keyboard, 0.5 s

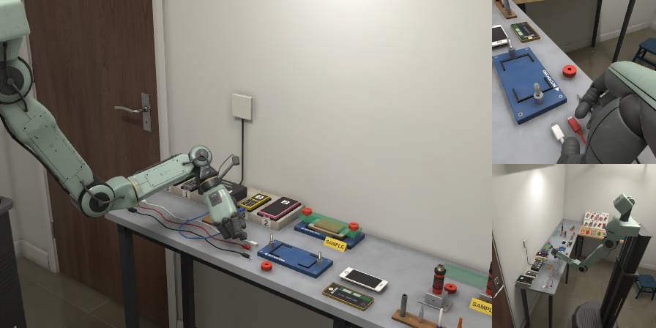R 0 891 1612, 50 86 10, 6 8 -100, 17, tips 22 31 128, 23 82 130, 8 52 90, -13 48 79. Base. Camera 1728, 0 38 92, 100 0 0

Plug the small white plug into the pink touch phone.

> d23 f31 s5 k6 q9 j17
